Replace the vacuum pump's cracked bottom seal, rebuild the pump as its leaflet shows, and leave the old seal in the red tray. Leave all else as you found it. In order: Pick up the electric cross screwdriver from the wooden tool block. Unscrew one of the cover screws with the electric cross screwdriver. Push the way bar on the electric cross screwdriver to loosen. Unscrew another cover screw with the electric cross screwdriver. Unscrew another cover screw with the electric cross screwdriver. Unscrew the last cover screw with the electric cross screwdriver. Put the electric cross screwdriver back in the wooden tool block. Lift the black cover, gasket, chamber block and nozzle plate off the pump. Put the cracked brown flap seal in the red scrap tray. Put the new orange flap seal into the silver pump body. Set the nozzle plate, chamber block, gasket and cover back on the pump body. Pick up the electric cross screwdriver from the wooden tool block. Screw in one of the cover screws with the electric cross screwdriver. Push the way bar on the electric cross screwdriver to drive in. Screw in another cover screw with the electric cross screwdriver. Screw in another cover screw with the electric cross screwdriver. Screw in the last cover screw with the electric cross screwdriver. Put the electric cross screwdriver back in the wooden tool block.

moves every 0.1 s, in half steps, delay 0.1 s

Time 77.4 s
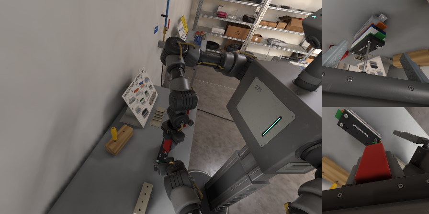C544 R528659347500600501559501419042e521565401 L526684334490581558402500483110e544611234

hold
hold
R498518500
hold
hold
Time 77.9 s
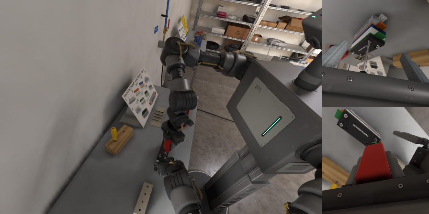C544 R528660347500600501559501419042e521565401 L526684334490581558402500483110e544611234

hold
hold
R498516502
hold
hold
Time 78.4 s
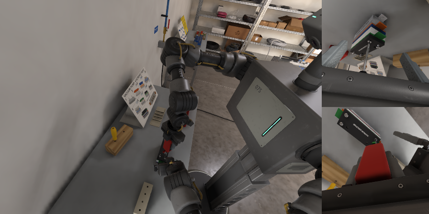C544 R528660347500600501560501420042e521565401 L526684334490581558402500483110e544611234

hold
R498508502498504500500
R498498502498502500500
R498486500498498500500
R500474504
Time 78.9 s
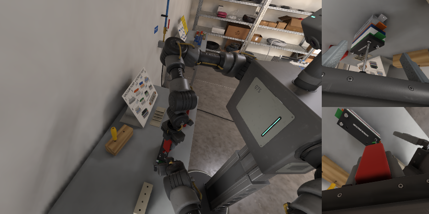C544 R528660347500600500560500420042e521565401 L526684334490581558402500483110e544611234

R502466526500502500500
R506476556500506500500e502476554
R505488588500506500500e503484584
R503496610e508492602
R501502614e513496607
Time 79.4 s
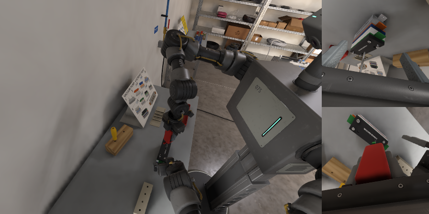C544 R529655359500600500558500419042e521561412 L526683334490581558402500483110e544611234

R502506602
R504506572
R505506538
R503506512
R500510502
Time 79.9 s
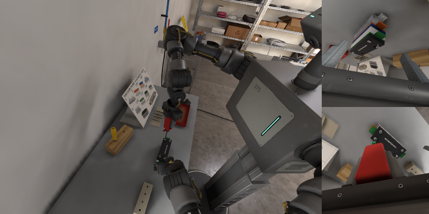C544 R529656378500600500558500419042e524561432 L526684334490581558402500483110e544611234

R500518500
R500522500
R500518500
hold
L498502500
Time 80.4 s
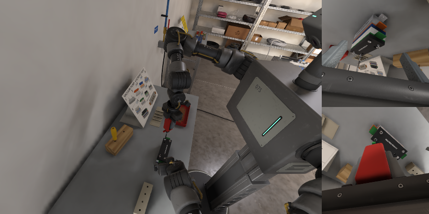C544 R529658378499600500558501419042e523563432 L526683334490581558402500483110e544611234

hold
hold
hold
R500518502
hold
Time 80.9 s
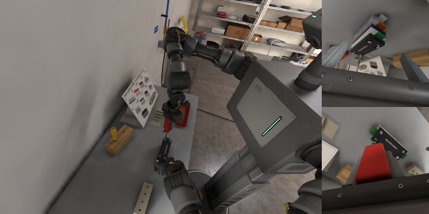C544 R529658378500600500558500419042e523563432 L526684334490581558402500483110e544611234

hold
R498518500
R498518500
hold
R500518502
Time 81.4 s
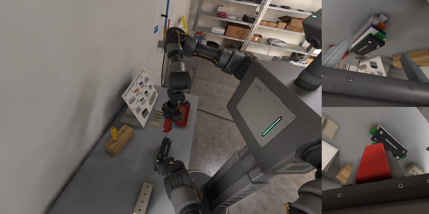C544 R529659378500600500558500419042e523564432 L526684334490581558402500483110e544611234

hold
R500518500
R498518500
hold
hold
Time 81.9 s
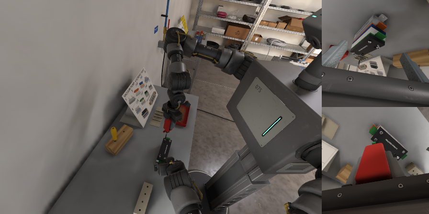C544 R529659378500600501558501419042e523564432 L526684334490581558402500483110e544611234

R500518500
hold
R498518502
R498518502
hold
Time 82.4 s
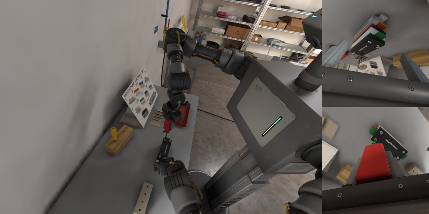C544 R529659378500600501558501419042e523564432 L526684334490581558402500483110e544611234

R500518500
hold
hold
hold
hold
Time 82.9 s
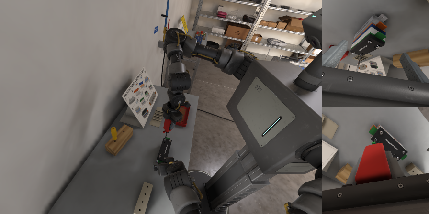C544 R529660378499600500559501419041e523564432 L526684334490581558402500483110e544611234

R498516502
hold
hold
hold
hold
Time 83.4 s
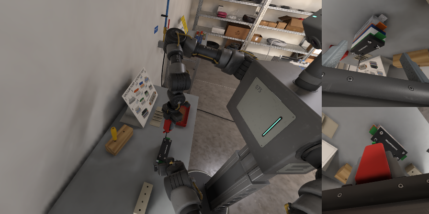C544 R529660378499600501560501420042e523564431 L526684334490581558402500483110e544611234

R498508502498504500500
R500500502498500500500
R498486502498498500500
R502474500
R521472492500502500500
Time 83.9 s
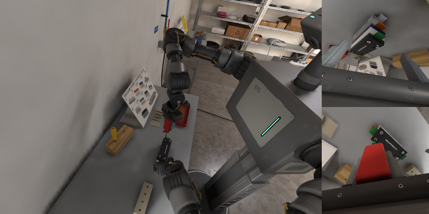C544 R528659378500600499561500421042e523564433 L526684334490581558402500483110e544611234

R545484486500506500500
R545494486
R529500490
R512508495e497500488
R504512500
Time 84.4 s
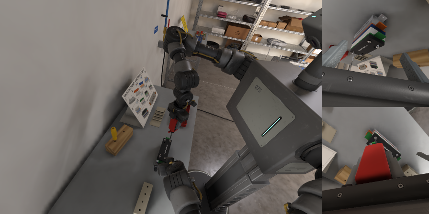C544 R536656376499600500559500419042e523562430 L526684334490581558402500483110e544611234

R502518502
R502522500
R500518500
R500518500
hold
